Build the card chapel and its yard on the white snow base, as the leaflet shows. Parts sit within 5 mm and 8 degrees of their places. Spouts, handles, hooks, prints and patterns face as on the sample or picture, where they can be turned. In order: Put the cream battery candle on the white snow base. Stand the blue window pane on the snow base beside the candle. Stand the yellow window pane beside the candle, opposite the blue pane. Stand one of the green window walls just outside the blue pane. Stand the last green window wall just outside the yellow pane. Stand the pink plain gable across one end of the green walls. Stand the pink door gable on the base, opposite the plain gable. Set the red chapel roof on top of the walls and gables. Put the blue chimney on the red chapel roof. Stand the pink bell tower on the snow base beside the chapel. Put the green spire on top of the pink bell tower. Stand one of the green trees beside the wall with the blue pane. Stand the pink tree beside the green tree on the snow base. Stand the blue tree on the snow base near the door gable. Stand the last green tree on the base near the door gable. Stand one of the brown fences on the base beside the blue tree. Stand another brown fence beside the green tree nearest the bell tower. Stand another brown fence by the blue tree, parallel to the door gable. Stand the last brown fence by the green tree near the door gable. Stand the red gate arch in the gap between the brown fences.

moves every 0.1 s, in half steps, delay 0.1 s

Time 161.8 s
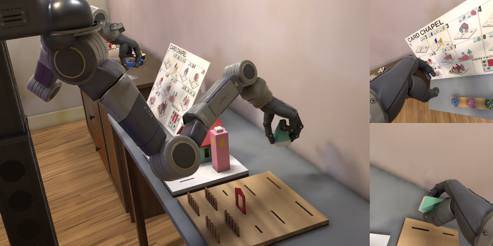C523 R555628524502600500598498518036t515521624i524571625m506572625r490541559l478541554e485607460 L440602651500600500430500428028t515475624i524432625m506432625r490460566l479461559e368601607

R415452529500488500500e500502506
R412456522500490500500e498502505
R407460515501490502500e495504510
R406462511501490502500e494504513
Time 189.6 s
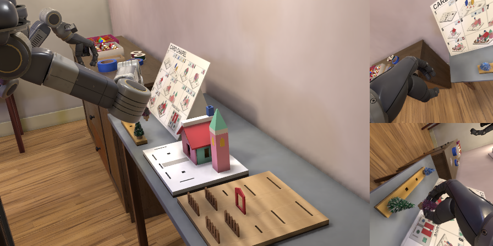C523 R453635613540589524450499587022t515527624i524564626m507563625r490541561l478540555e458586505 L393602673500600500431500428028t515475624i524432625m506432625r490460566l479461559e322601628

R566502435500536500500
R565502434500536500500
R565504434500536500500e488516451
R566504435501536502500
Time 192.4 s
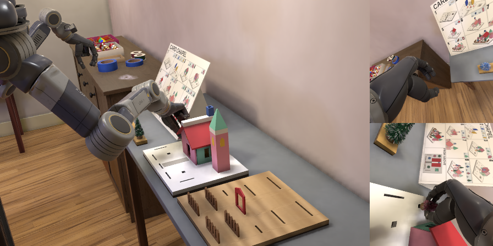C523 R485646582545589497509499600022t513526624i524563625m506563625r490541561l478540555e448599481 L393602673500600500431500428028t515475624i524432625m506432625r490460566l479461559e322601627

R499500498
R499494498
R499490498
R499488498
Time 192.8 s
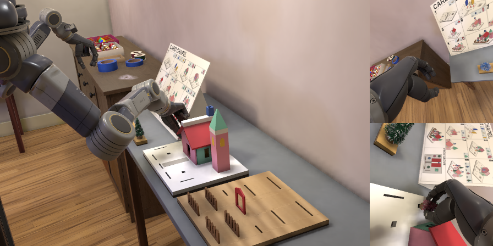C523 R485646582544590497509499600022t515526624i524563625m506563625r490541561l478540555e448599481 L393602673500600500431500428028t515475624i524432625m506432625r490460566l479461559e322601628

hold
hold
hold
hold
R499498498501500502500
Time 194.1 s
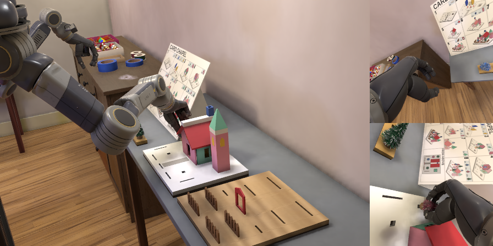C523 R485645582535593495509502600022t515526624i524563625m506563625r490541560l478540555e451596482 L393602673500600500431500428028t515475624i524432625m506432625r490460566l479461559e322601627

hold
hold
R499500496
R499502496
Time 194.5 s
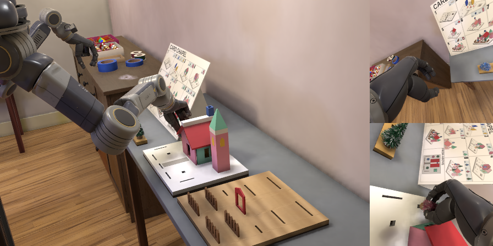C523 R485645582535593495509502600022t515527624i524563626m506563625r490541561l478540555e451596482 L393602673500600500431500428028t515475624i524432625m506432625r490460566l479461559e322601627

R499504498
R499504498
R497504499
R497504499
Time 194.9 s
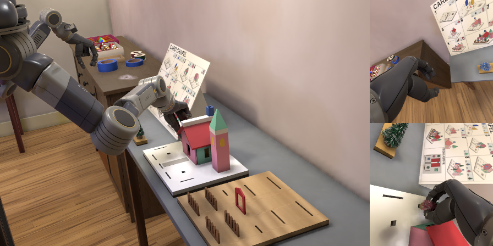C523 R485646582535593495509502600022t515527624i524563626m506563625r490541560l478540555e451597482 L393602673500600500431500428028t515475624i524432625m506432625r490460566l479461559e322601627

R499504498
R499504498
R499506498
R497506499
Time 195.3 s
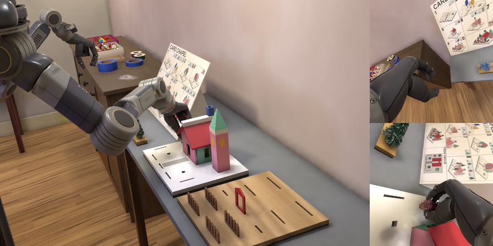C523 R485647582535593495509502600022t515527624i524563626m506563625r490541560l478540555e450597482 L393602673500600500431500428028t515475624i524432625m506432625r490460566l479461559e322601627

hold
R499500496
hold
hold
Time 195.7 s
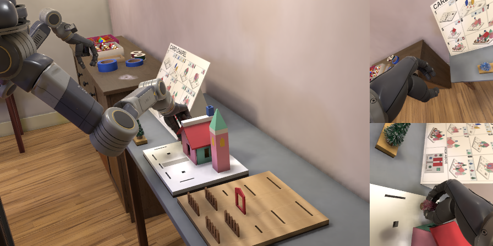C523 R485648581535593495509502600022t515527624i524563625m506563625r490541561l478540555e450597482 L393602673500600500431500428028t515475624i524432625m506432625r490460566l479461559e322601627

R499500498t500507498i499497499l500500499
R499504498501500502500t500509498i499496499m501496499r500501498l500501498
R499506498499500503500i499495499
R499504498499500503500r500501497l501501498
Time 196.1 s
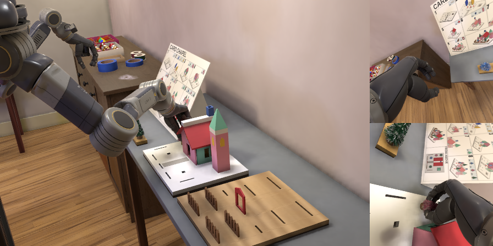C523 R485649582535594495509502600021t514527624i524563625m506564625r490541559l478540554e450598482 L393602673500600500431500428028t515475624i524432625m506432625r490460566l479461559e322601627

Rl500501498
Rr500501498l500501498
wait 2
Rt500505499i500498499m500498499
R501498496t500501500i500500501m500499500
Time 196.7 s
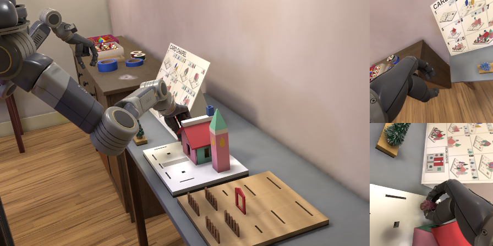C523 R485649582534594495509502600021t514527624i524563626m507563625r490543557l478542552e450597483 L393602673500600500431500428028t515475624i524432625m506432625r490460566l479461559e322601627

Rt500498500i500502500m500502500
R499498498t500497500i500503500m500503500
R499498498t500496500i500504500m500504500
R499496498t500495500i500507500m500506500r500499502l500499501
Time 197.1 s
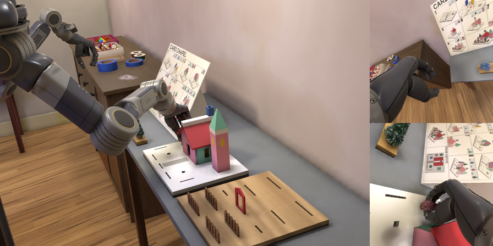C523 R485648582534594495509502600025t514525624i524565626m507565625r490543557l478542552e450597482 L393602673500600500431500428028t515475624i524432625m506432625r490460566l479461559e322601627

Rt501498500m500505500l501498505
Rr500498506l500499504
Rr500500504l500499502
Rr500499503l500500502
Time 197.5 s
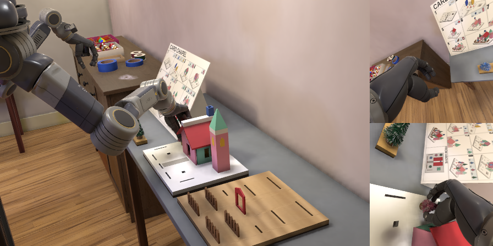C523 R486648582534594495509502600035t515522624i524571626m507571625r490541559l479540555e450597482 L393602673500600500431500428028t515475624i524432625m506432625r490460566l479461559e322601627

R499496498m499500500r500500502
R499486496
R499472496r500500502l500500502
R499448498r500500502e518478498
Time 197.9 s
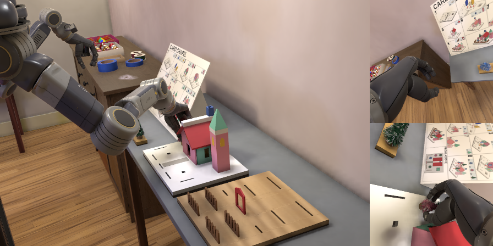C523 R485647581534594495509502600035t515522624i524571626m506571625r490541563l478540557e451597482 L393602673500600500431500428028t515475624i524432625m506432625r490460566l479461559e322601627

R494430502500498500500e526470501
R479432518500490500500r500500502l501500501e526470512
R461446540501482497500t500497500i500503500m500503500l501499501e523474528
R445468559501474496500
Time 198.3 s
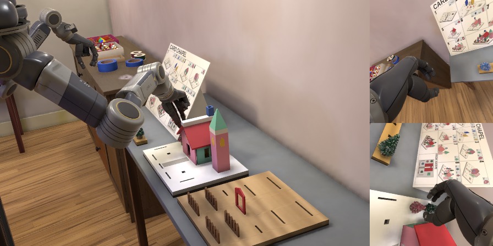C523 R484634583534594496506502600035t515522624i524571626m506571625r490541565l478540559e455592483 L393602672500600500431500428028t515475624i524432625m506432625r490460566l479461559e322601627

R434486571501468496500t500498500
R429496575502468495500
R431496572502468495500
R431496572503466497500
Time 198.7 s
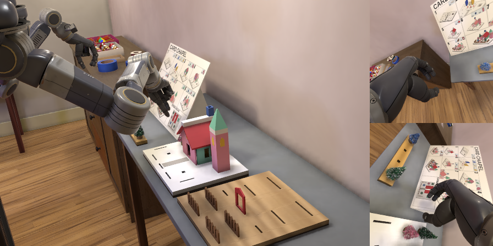C523 R471630599537593504484502599040t515519624i524574626m506574625r491540566l479539559e458588494 L393602673500600500431500428028t515475624i524432625m506432625r490460566l479461559e322601628

R431496572503466497500e502480563
R431496572503466497500e499478566
R431496572503468497500e491482569
R431496572505468496500e485484569
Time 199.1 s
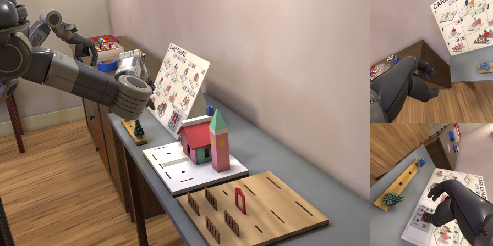C523 R456629616537592515460502591040t515519624i524574626m506574625r491540566l479539559e458584508 L393602673500600500431500428028t515475624i524432625m506432625r490460566l479461559e322601628

R431496572505466496500
R433496572505466496500
R433498572505468496500
R436508570505470496500
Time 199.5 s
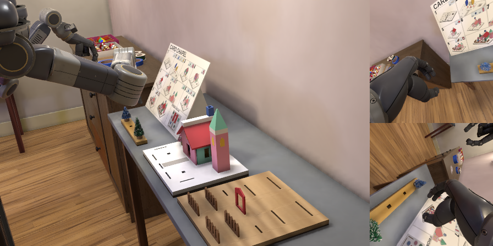C523 R441629633535590526438501578040t515519624i524574626m506574625r491540566l479539559e453581524 L393602673500600500431500428028t515475624i524432625m506432625r490460566l479461559e322601628

R440524563504470499500
R456548544504478499500
R476564522504488499500
R491554505
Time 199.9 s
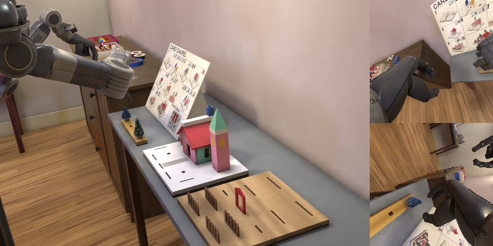C523 R428635647530589535423501564040t515519624i524574626m506574625r491540566l479539559e443581538 L393602673500600500431500428028t515475624i524432625m506432625r490460566l479461559e322601628

R497534499
R499514496
R499504496
Re503492503
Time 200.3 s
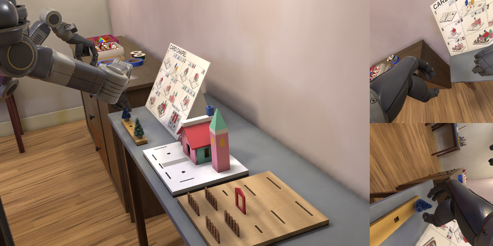C523 R427643648529588536422500563040t515519624i524574626m506574625r491540566l479539559e438585539 L393602673500600500431500428028t515475624i524432625m506432625r490460566l479461559e322601628

hold
hold
R501508497
R501520497t500501500i500498500
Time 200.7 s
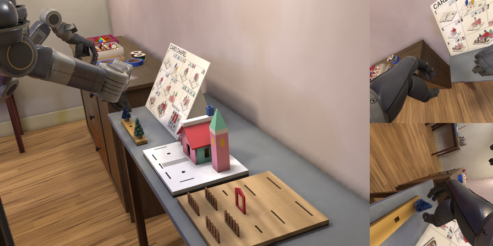C523 R427644648530588536422500563040t515519624i524574626m506574625r491540566l479539559e439584540 L393602673500600500431500428028t515475624i524432625m506432625r490460566l479461559e322601628

R499526498t500505499i499496499m500498499r500500498l500500499
R499524496t500501500i500498500m500499500r499500500l500500501
R497514497t500504500i500498500m500498500r500500499l500500499
Rt500499500i500501500m500499500r500500501l500500501
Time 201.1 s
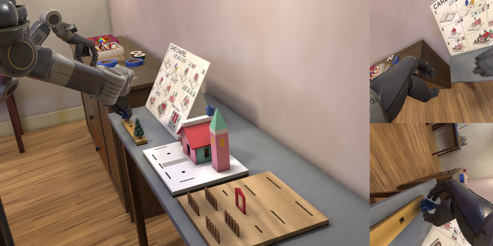C523 R427649648529588536422500563035t515522624i524571625m506573625r490540565l479539559e437586540 L393602673500600500431500428028t515475624i524432625m506432625r490460566l479461559e322601628

Rt500499500
Rt500503500i500495500m500496500
Ri500495500
Ri500495500m500496500
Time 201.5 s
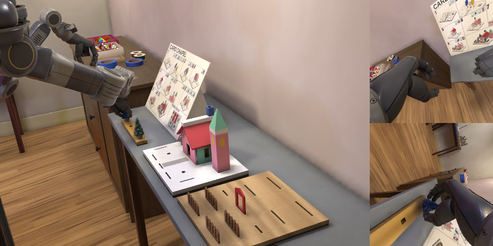C523 R427649648530588536422500563032t515523624i524570626m506570625r490540566l479539560e436586540 L393602673500600500431500428028t515475624i524432625m506432625r490460566l479461559e322601628

Rt500504500i500495500m500496500
Ri500495500m500496500
Rt500503500i500495500m500496500
Rt500499500i500500499m500496500
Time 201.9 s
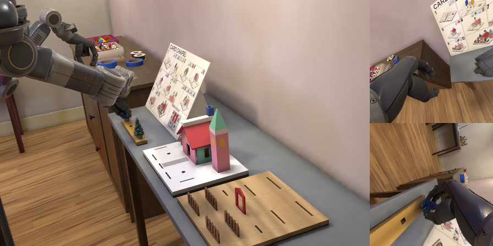C523 R427649649529588537422500563024t515526624i524565626m506565625r490540566l479539560e436586540 L393602673500600500431500428028t515475624i524432625m506432625r490460566l479461559e322601628

Rm500496500
Rt500499500m500496500
Rt500503500i500499500m501500500
Rt501506499i499498500m500500499r500500498l500500498
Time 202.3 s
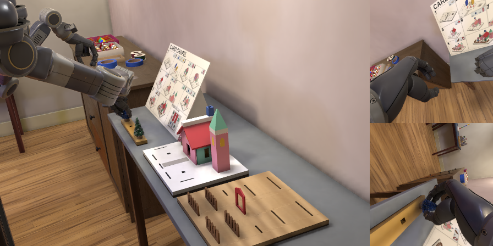C523 R427649649529588537422500563024t515525624i524565625m506562625r490540566l479539560e436586540 L393602673500600500431500428028t515475624i524432625m506432625r490460566l479461559e322601628

Rr500500497
Rt500505499i500497500m500498499l501500497
Rm500497499r500500497
Rl501501498
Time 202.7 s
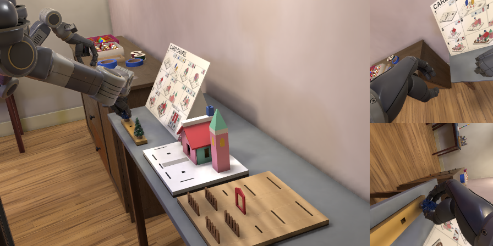C523 R427649649530588536422500563022t515527624i524565626m506563625r490540563l479539557e436586540 L393602673500600500431500428028t515475624i524432625m506432625r490460566l479461559e322601628

Rr500501498l500501498
R499492496
R499484496
R501474497
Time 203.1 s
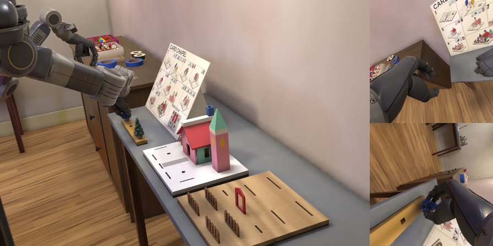C523 R427648648529588536422500563022t515527624i524564626m506562625r491541561l479540555e437586540 L393602673500600500431500428028t515475624i524432625m506432625r490460566l479461559e322601628

R499470498
R497474497
R499482496
R499488498
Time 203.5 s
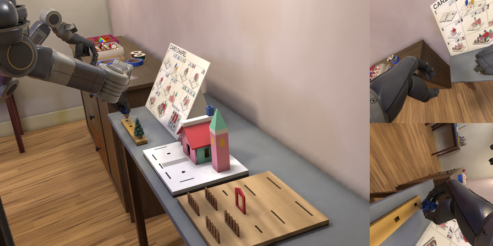C523 R427643648530588537422500563021t515527624i524564626m506562625r491541561l479540555e439584540 L393602673500600500431500428028t515475624i524432625m506432625r490460566l479461559e322601628

hold
hold
hold
R509498490500502500500
R523498481500506500500
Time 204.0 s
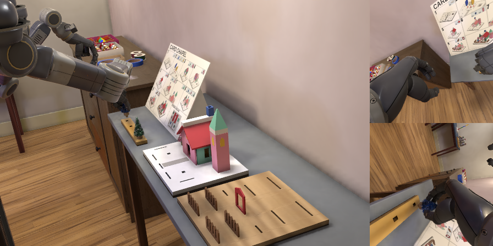C523 R427642649530588536422500563021t515527624i524564626m506562625r491541561l479540555e439584540 L393602673500600500431500428028t515475624i524432625m506432625r490460566l479461559e322601628

R541496468500514500500
R560494455500520500500
R570494442499524503500e545502443
R574494435499526503500
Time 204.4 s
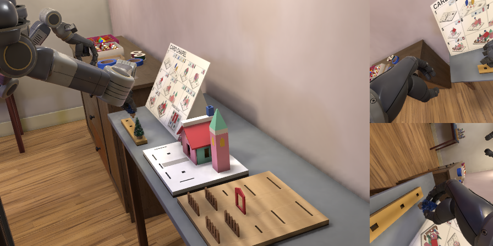C523 R436642642533588533428500570021t515527624i524564626m506562625r491541561l479540555e445585532 L393602673500600500431500428028t515475624i524432625m506432625r490460566l479461559e322601628

R573492426500530500500
R567492422498530501500
R561494416498530501500
R556494414498532501500
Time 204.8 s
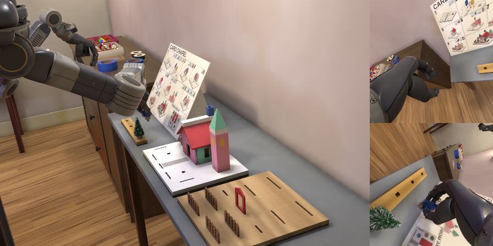C523 R452641627538589525445500584021t515527624i524564626m506562625r491541561l479540555e453587516 L393602673500600500431500428028t515475624i524432625m506432625r490460566l479461559e322601628

R551494411498532501500e507520421
R550492409498532501500t501504499m500499500r499500499e501520421
R545492407498532501500e490524421
R540494405500534500500e480528422
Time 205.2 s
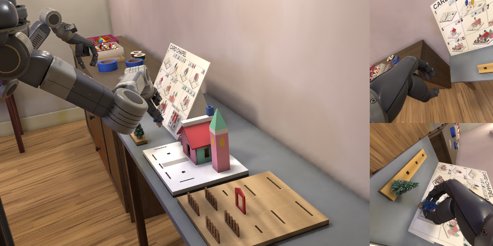C523 R465639607542589515467500594021t515527624i524564626m506562625r490541561l479540555e455592498 L393602673500600500431500428028t515475624i524432625m506432625r490460566l479461559e322601628

R533494403500534500500
R525494399499532503500
R516492398499530503500
R508496401498528501500
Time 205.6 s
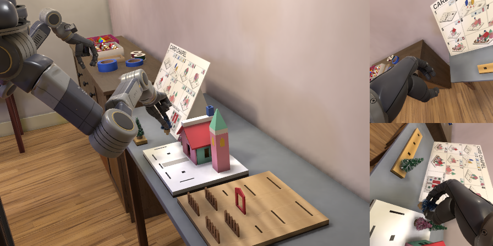C523 R472638585544590505491499600021t515527624i524564626m506563625r490541561l479540555e448599480 L393602673500600500431500428028t515475624i524432625m506432625r490460566l479461559e322601628

R501510416498524501500
R499522439498518501500e458518462
R499528468
R498526490498502501500
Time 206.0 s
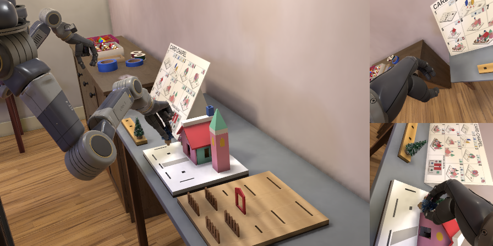C523 R473640567543590497509499600021t515527624i524564626m506563625r490541561l479540555e437605468 L393602672500600500431500428028t515475624i524432625m506432625r490460566l479461559e322601628

hold
R497504499
hold
hold
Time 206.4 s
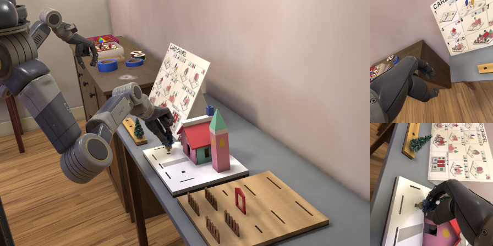C523 R473643566543590495510500599021t515527624i524564626m506563625r490541561l479540555e435606467 L393602673500600500431500428028t515475624i524432625m506432625r490460566l479461559e322601628

R499504498
R499510498
R499510498
hold
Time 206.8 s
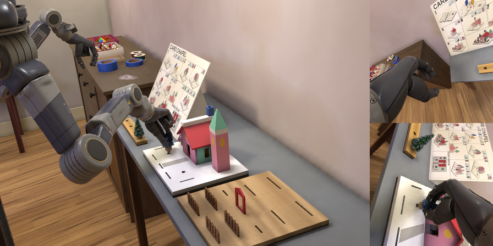C523 R473645566543590495510500599021t515527624i524564626m506563625r490541561l479540555e435606467 L393602673500600500431500428028t515475624i524432625m506432625r490460566l479461559e322601628

R499502498
R499504496
R499504496
R499504498
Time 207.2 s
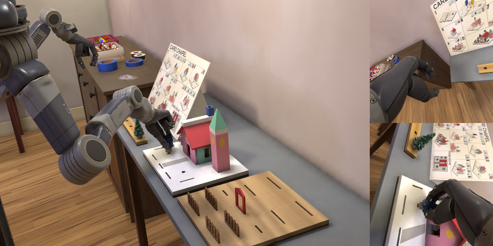C523 R473646566543590495510500599021t515527624i524564626m506563625r490541561l479540555e434607467 L393602673500600500431500428028t515475624i524432625m506432625r490460566l479461559e322601628

R499506498
R499506498
R499504498
hold
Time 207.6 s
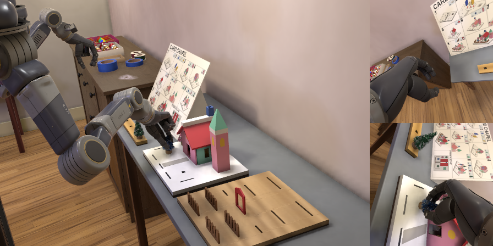C523 R473647566543590495510500599021t515527624i524564626m506563625r490541561l479540555e434607467 L393602673500600500431500428028t515475624i524432625m506432625r490460566l479461559e322601628

hold
hold
R497502499m500498499
R497504499499500498500t500505499i499497499m500497499l500500499
R499506498499500496500i499496498r500501499
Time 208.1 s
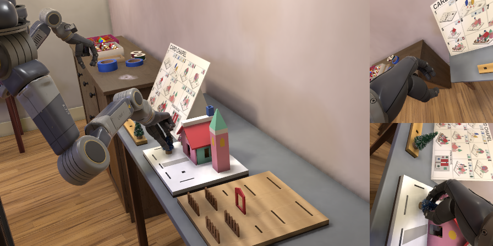C523 R473648566543590495510500599021t515527624i524564626m506563625r490541561l479540555e433607467 L393602673500600500431500428028t515475624i524432625m506432625r490460566l479461559e322601628

R499504498r500501498l500501499
R499502498t501506499i499497499
R499502498l501501499
R499502498498500501500
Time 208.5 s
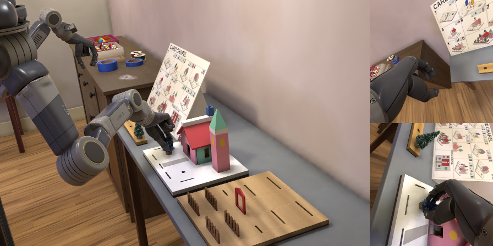C523 R473648566544589495510501599021t515527624i524563625m506562625r490542559l478541554e433608467 L393602673500600500431500428028t515475624i524432625m506432625r490460566l479461559e322601628

Rt501507498i500496499m500497499r500500499
Rt501508498l500500499
Rt501507499i500497499
R499500498t500502500i499499500m500499500
R499498498t500499500i499501500m500501500r500500501l500500501
Rt500498500i500503500m500503500
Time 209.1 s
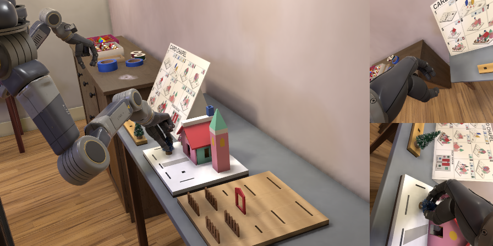C523 R473648566544590494510502599021t515527624i524563625m506562625r490542558l478541553e433608468 L393602673500600500431500428028t515475624i524432625m506432625r490460566l479461559e322601628

Rt500497500i500504500m500504500
R499498498t500496500i500505500m500505500
R499496498i500505500m500507500r500500502l501499502
Rt500499500r500500503l501498503
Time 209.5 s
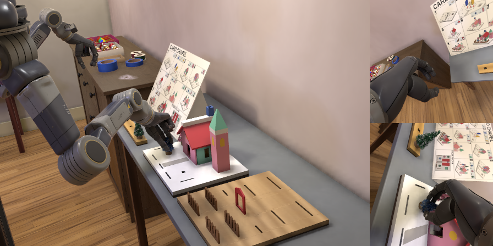C523 R473648566544590494510502599028t515524624i523567625m506566625r490542559l478541554e433607468 L393602673500600500431500428028t515475624i524432625m506432625r490460566l479461559e322601628

Rr500501503l500500503
Rr500500502l500500503
Rr500500502l500500502
R499496498
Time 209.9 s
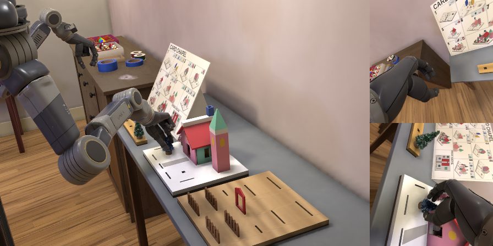C523 R473648566544590494510502599034t515522624i524571625m506571625r490542562l478540557e433607468 L393602673500600500431500428028t515475624i524432625m506432625r490460566l479461559e322601628

R499486498r500500502l500500501
R499472498r500499501l500500501
R499448498r500499501
R499430504r500499501l501499501
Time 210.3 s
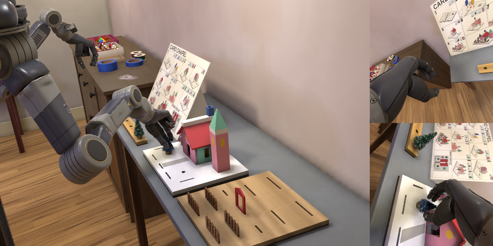C523 R473645566544590494510502599034t515522624i524571625m506571625r490542564l478540559e435607468 L393602673500600500431500428028t515475624i524432625m506432625r490460566l479461559e322601628

R507442531
R514464563501502497500t500498500i500502500m500502500r500499501
R503488584e544482580
R483506594501504497500e532486586
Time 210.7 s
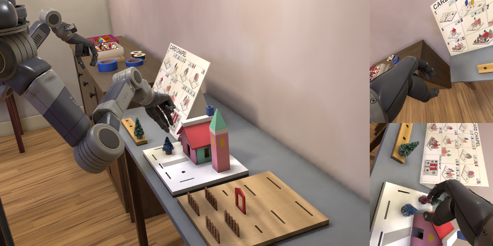C523 R475633573545589494511501599034t515522624i524571625m506572625r490540566l479539560e443603475 L393602672500600500431500428028t515475624i524432625m506432625r490460566l479461559e322601628

R458512590
R438514580501502497500
R422514567501502497500
R415512552501504497500
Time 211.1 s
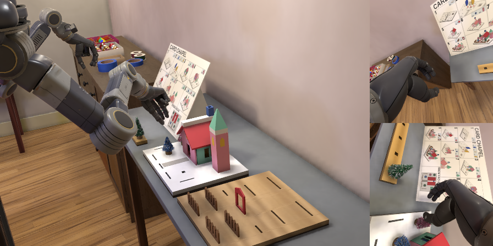C523 R467635593545589493513501599037t514521624i524573625m506573625r490540566l479539560e447601494 L393602673500600500431500428028t515475624i524432625m506432625r490460566l479461559e322601628

R413508536
R421506523e484506538
R440504511502500499500e490502525
R463502505
